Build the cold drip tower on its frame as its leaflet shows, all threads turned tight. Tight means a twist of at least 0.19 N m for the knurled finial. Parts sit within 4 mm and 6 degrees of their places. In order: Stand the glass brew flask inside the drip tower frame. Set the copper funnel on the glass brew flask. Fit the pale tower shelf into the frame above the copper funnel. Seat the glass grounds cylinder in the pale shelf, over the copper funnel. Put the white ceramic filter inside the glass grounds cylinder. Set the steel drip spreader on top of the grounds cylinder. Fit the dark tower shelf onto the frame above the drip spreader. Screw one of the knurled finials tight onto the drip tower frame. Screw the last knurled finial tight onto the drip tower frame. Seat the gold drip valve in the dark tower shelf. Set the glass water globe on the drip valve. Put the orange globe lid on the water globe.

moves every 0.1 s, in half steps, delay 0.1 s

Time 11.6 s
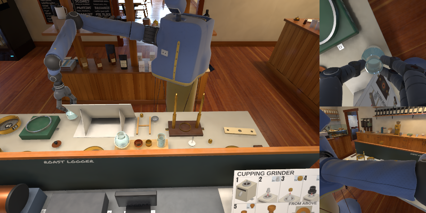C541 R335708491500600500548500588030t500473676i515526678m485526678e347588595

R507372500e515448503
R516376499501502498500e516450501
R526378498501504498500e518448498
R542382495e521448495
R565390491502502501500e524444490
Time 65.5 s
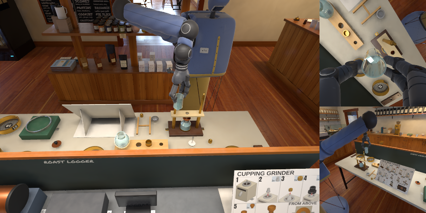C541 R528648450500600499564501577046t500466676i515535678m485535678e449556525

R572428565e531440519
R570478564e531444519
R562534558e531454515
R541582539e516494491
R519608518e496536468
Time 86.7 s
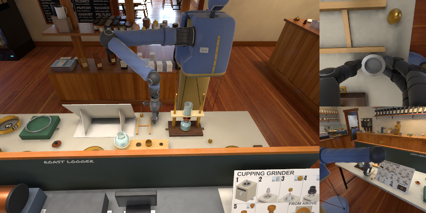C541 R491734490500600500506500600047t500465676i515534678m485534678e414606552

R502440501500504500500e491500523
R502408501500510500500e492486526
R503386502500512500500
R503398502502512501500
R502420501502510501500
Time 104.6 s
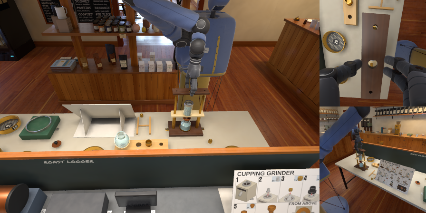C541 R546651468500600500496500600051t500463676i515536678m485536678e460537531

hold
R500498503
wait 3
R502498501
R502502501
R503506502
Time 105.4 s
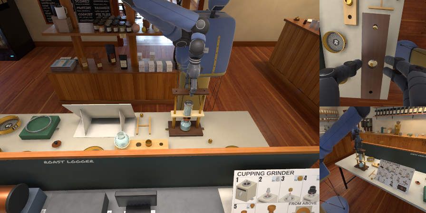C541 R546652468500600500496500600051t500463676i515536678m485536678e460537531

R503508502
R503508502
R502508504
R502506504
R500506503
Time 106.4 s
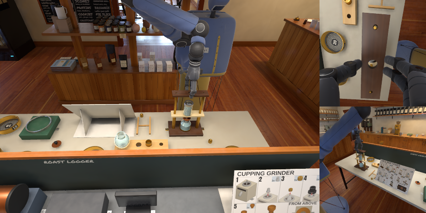C541 R546655468500600500496500600051t500463676i515536678m485536678e460539529

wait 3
R502498501
R503502502
R503506502
R502508501
R503496502t500514497i500487497m500487497
hold
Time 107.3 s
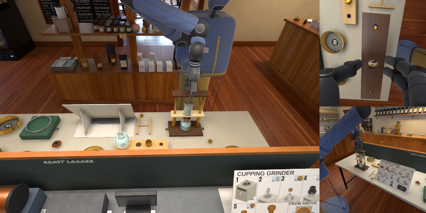C541 R546656468500600500496500600050t500463676i515536678m485536678e460539529

hold
hold
hold
R502496504
R500494503
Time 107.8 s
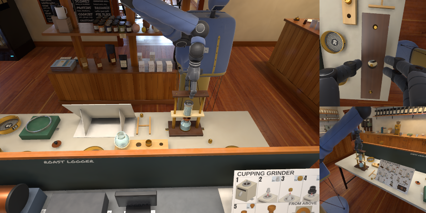C541 R546656468500600500496500600051t500463676i515536677m485536677e460539529

R500480503
R503468500
R502470490
R503478478
R505488472
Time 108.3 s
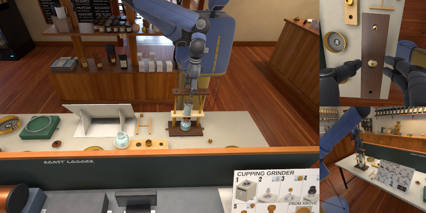C541 R546651466500600500496500600051t500463676i515536677m485536677e460538530

R505492469
R503492468e515496489
R503492475497502500500
R502494490
hold
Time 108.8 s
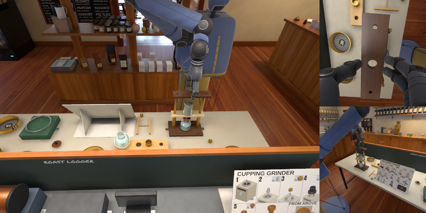C541 R547649458500600500497500600051t500463676i515536677m485536677e465536527

R502496501
hold
hold
R503498507
R502498521
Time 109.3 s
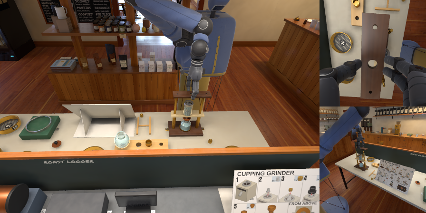C541 R547649457500600499497501600051t500463676i515536677m485536677e465536527

R502496536
R501496544
R501498544
R503506531
R503512517
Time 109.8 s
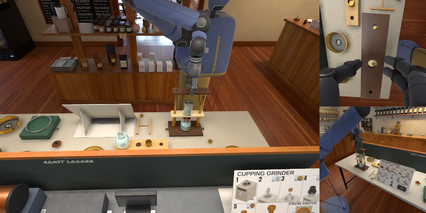C541 R546649467500600499497501600051t500463676i515536677m485536677e460537531

R503510507
R502502504503500500500e500500500
R502496504e500498503
Re497502500
hold
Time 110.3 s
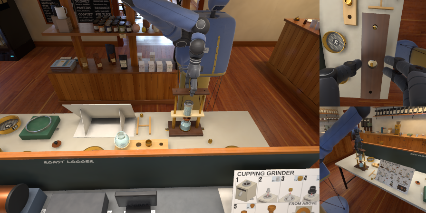C541 R546651468500600500497500600051t500463676i515536677m485536677e460537531

hold
R502500501
R503504502
R503506502
R503506502
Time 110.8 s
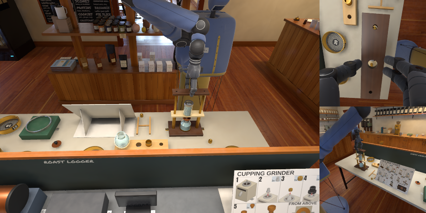C541 R546653468500600500497500600051t500463676i515536677m485536677e460538530

R502506504
R500506503
R502506501
R503508502
R503508502
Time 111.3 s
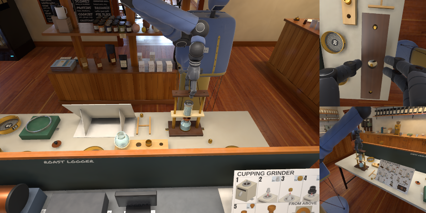C541 R546655468500600500497500600051t500463676i515536677m485536677e460539529

R502506504
R502506504
R502506501
R502506501
R502504504
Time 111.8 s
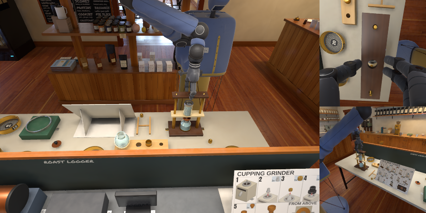C541 R546658468500600500497500600051t500463676i515536677m485536677e460540528

R502502504
hold
hold
R502496501
hold
hold
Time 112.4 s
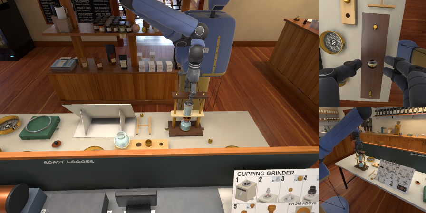C541 R546659468500600500497500600051t500463676i515536677m485536677e459541527

R502498504
Rt500514498i500489498m500489498
Rt500506499i500495499m500495499
Rt500499500i500501500m500501500
Rt500498500i500502500m500502500
Rt500497500i500503500m500503500
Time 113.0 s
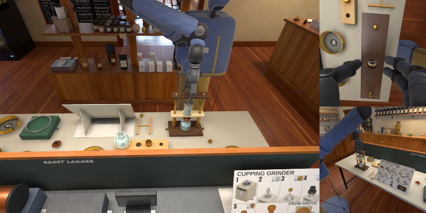C541 R546659468500600500497500600053t500461677i515537677m485536677e459541528

R503478502t500497500i500504500m500504500
R504450501499498502500t500494499i500506500m500506500
R520430492499486502500t500495500
R543422477500470500500i500504501m500504501e543456501
R567446457500460500500e570460476
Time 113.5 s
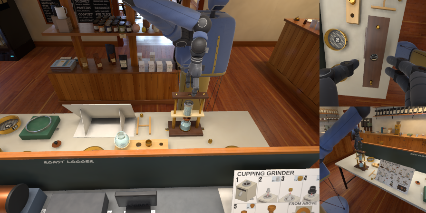C541 R549647466500600500489500599065t500455676i515543677m485543677e461537530

R586486443499458502500e585478448
R594514436500458500500e590494434
R593522433500456500500e590502434
R590530438498456499500e589510435
R589538443498458499500e587516439
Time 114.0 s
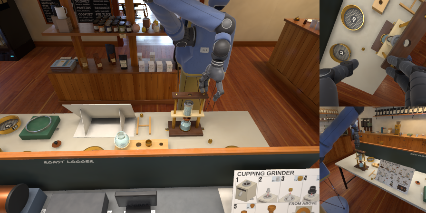C541 R573647449499600501450499587068t500454677i515544678m485544678e486530517

R574560454497458498500e570528442
R553586466497458498500
R527604482498458499500
R509614494498458499500
R502616501497458498500e509552460
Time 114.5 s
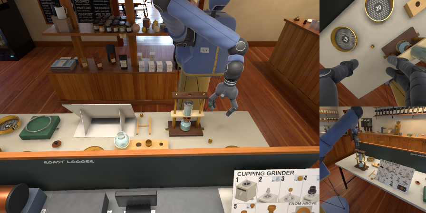C541 R587669439499600501420499559068t500454677i515544678m485544678e505537501

R499616504498458499500
R501614506498458499500
R500616503498458499500
R499610502498458499500e500580454
R500602503498462499500e477606452
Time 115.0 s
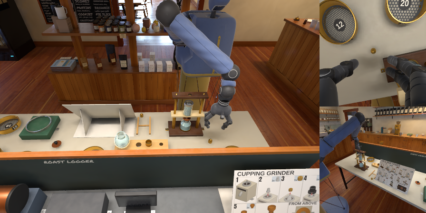C541 R587701439499600501402499522068t500454677i515544678m485544678e509552490

R500582503498474499500e467608460
R498556503498488499500e471588472
R500526503e481552485
R502506504e493524493
Re500510497
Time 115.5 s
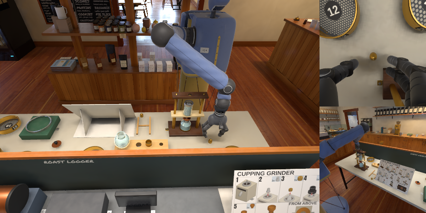C541 R587718439500600500400500505068t500454677i515544678m485544678e504574481

hold
R502500501t500502500i500498500m500498500
R500514500t500510500i500490500m500490500e494528491
R500536500t500512500i500488500m500488500e487560484
R500552500t500501500i500499500m500499500e493566483
